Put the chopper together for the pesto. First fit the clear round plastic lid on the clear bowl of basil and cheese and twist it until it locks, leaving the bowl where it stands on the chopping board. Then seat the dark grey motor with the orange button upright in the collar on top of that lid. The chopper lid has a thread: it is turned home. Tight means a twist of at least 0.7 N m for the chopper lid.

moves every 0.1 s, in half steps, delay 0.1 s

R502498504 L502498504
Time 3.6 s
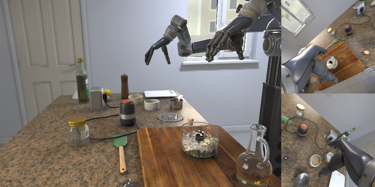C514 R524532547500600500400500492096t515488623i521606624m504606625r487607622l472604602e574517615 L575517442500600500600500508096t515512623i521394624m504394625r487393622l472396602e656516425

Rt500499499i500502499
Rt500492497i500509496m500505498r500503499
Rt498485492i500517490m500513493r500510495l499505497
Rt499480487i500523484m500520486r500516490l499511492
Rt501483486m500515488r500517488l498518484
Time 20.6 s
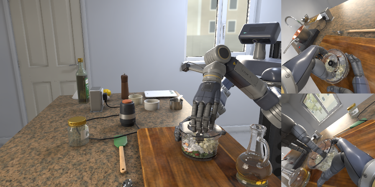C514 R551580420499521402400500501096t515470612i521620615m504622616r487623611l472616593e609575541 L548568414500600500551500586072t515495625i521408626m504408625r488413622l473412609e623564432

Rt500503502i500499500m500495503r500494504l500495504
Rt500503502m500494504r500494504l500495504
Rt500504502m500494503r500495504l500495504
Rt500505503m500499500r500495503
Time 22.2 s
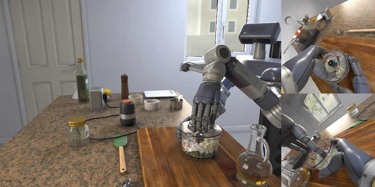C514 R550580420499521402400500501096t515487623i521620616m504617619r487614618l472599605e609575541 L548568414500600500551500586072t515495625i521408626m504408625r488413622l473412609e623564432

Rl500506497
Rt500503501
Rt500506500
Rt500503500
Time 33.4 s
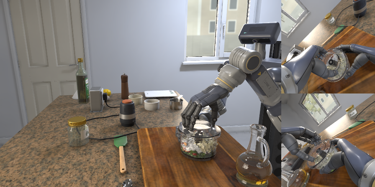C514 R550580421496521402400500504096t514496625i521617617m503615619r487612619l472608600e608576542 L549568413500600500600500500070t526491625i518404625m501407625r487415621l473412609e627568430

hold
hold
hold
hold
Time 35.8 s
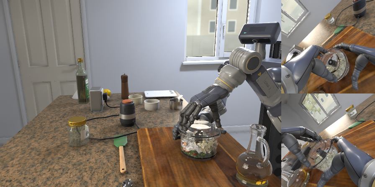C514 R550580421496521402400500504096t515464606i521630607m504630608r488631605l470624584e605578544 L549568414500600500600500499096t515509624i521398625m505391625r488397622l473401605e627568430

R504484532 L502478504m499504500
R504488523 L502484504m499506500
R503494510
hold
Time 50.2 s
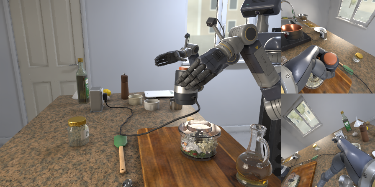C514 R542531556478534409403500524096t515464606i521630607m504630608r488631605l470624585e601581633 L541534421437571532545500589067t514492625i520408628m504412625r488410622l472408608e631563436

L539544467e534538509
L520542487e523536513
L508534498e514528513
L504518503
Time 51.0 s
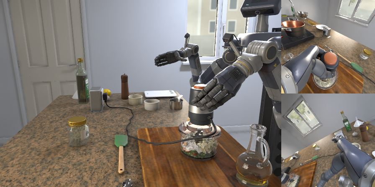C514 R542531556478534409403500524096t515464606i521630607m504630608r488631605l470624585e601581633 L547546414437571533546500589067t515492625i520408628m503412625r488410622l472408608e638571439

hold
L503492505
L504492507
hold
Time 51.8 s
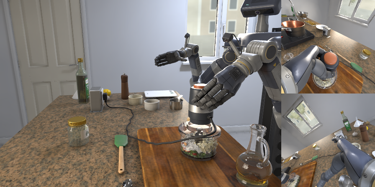C514 R542531556478534409403500524096t515464606i521630607m504630608r488631605l470624585e601581633 L547545415437571533546500589067t515492625i520407628m503412625r488410622l472408608e637571439

hold
hold
hold
L504496503
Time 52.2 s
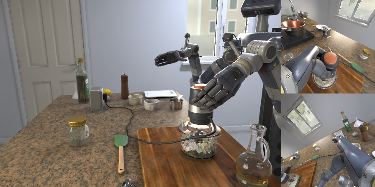C514 R542531556478534409403500524096t515464606i521630607m504630608r488631605l470624585e601581633 L547545415437571533546500589067t515492625i520407628m503412625r488410622l472408608e637571439

L504502503t505457490i501510501m500514499
L504506503
L504506503
L504504503
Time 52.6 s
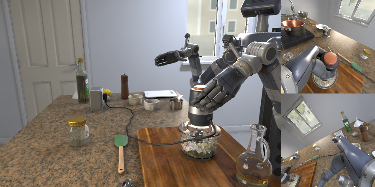C514 R542532556478534409403500524096t515464606i521630607m504630608r488631605l470624585e601581633 L547547414437571533546500589067t514492625i520407628m503412625r488410622l472408608e638572440

L504506503
L504506503
L504504503501500502500
L504504503
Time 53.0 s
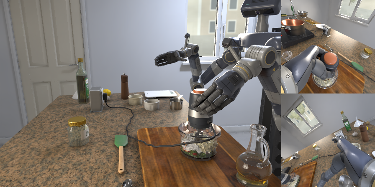C514 R542531556478534409403500524096t515464606i521630607m504630608r488631605l470624585e601581633 L547550414437571533546500589067t514492625i520407628m503412626r488410622l472408608e638574441

L504506503
L504506503
L504506503
L502510504
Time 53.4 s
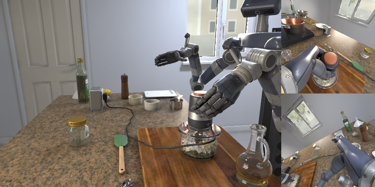C514 R542531556478534409403500524096t515464606i521630607m504630608r488631605l470624585e601581633 L547551414437570533546500589067t515492625i520407628m503412626r488410622l472408608e639576442

L500512504
L501494502t502457489i500509501
L499494503
hold
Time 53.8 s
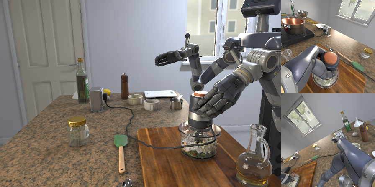C514 R542532556478534409403500524096t515464606i521630607m504630608r488631605l470624585e601581633 L547551414437570533546500589067t516492625i520407628m504412626r488410622l472408608e639575442

L505496504498500501500
hold
hold
hold
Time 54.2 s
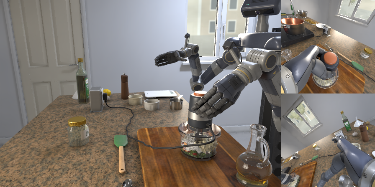C514 R542531556478534409403500524096t515464606i521630607m504630608r488631605l470624585e601581633 L547551414437570533546500589067t515492625i520407628m503412626r488410622l472408608e639576442

L504494503
Lt502457490i501510501m501514498
hold
hold
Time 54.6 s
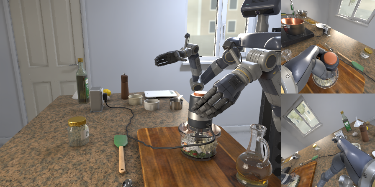C514 R542532556478534409403500524096t515464606i521630607m504630608r488631605l470624585e601581633 L547551414437570533546500589067t515492625i520407628m504412626r488410622l472408608e639576442

L502498504t501463492i501508501m500512498
Lt500484499i500503501m500505500
Lt500501500i500499500m500499500r500499500
Lt500502500i500498500m500498500r500498500l500498499
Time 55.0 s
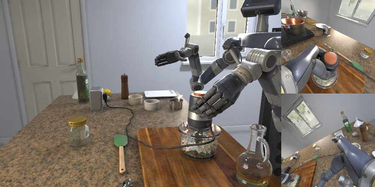C514 R542531556478534409403500524096t515464606i521630607m504630608r488631605l470624585e601581633 L547551414437570533546500589069t515492625i521406628m504411626r488410622l472408608e639576442

Lt500503500m500497500r500496500l500497499
Lt500503500m500496500r500495500l500495498
Lt500513499i500495499m500491500r500490500l500492497
L504498503t500516499i500491498m500489500r500489500l500493496
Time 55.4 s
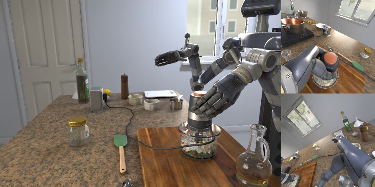C514 R542531556478534409403500524096t515464606i521630607m504630608r488631605l470624585e601581633 L547551414437570533546500589075t515497624i521405627m504408626r488406622l472404607e639576442

Lt500512499i500488496r500493500
Lt500504500
Lt501500500i500496499m500497499r500499500l500496498
L508488498t500501499m500496499r500497500l499495497
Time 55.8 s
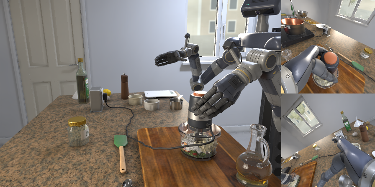C514 R542531556478534409403500524096t515464606i521630607m504630608r488631605l470624585e601581633 L547551414437570533546500589096t515511624i521394624m504398626r488397622l473401605e639576442

L519478494t500502500m500497500
L530464488t500501500m500498500
L539452483
L546444479
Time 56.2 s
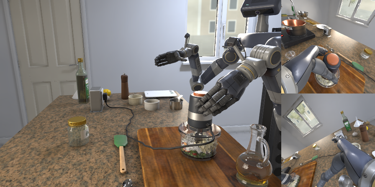C514 R542531556478534409403500524096t515464606i521630607m504630608r488631605l470624585e601581633 L552546412437570533546500589096t515511623i521394624m504394625r488394622l472399604e640572439

L553438476
L550438479
L545444482i500501500e515458473
L537456484
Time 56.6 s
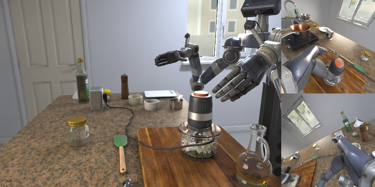C514 R542531556478534409403500524096t515464606i521630607m504630608r488631605l470624585e601581633 L562533407437570533546500589096t515512623i521394624m504394625r488394622l472399604e643564433

L530466488
L518478495
hold
hold
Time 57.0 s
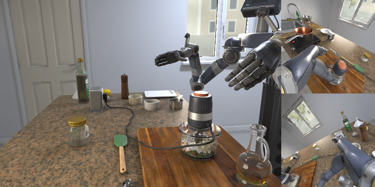C514 R542531556478534409403500524096t515464606i521630607m504630608r488631605l470624585e601581633 L567527404437570533546500589096t515512623i521395624m504394625r488394622l472399604e644560431

hold
hold
hold
L501500502
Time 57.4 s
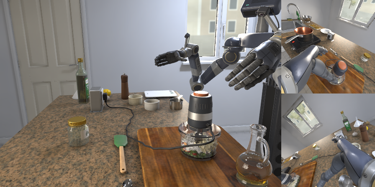C514 R542531556478534409403500524096t515464606i521630607m504630608r488631605l470624585e601581633 L567527404437570533546500589096t515512623i521395624m504394625r488394622l472399604e644560431

hold
hold
hold
hold
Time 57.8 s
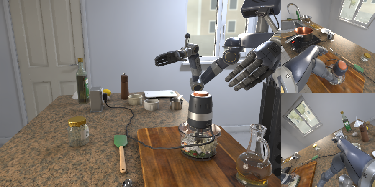C514 R542531556478534409403500524096t515464606i521630607m504630608r488631605l470624585e601581633 L567528404437570533546500589096t515512623i521395624m504394625r488394622l472399604e644560432

hold
hold
hold
hold
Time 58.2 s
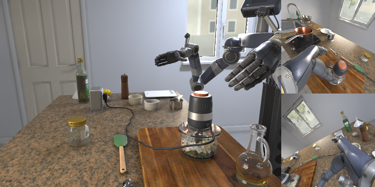C514 R542531556478534409403500524096t515464606i521630607m504630608r488631605l470624585e601581633 L567528404437570533546500589096t515512623i521395624m504394625r488394622l472399604e644560432

hold
hold
hold
hold
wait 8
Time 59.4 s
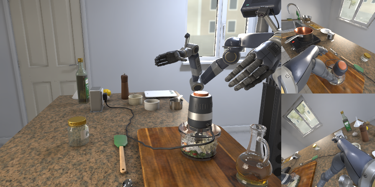C514 R542531556478534409403500524096t515464606i521630607m504630608r488631605l470624585e601581633 L567528404437570533546500589096t515512623i521395624m504394625r488394622l472399604e644560432

done
